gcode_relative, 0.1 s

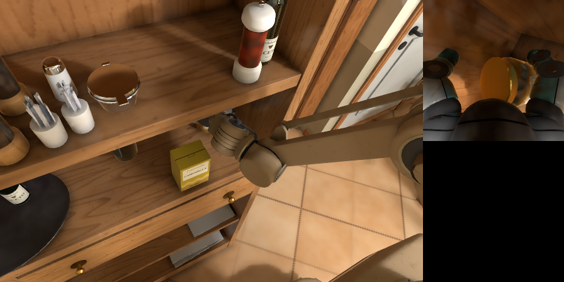R 739 162 96, 88 -23 -41, -39 11 -91, 115, tips 0 -69 120, 58 34 120, -58 34 120. Camera 242 461 714, 48 -31 -82, -46 -89 7

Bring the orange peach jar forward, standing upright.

G91 G1 X-0.6 Y-0.2 Z-0.9 A0.0 B0.0 C0.0 S115.5
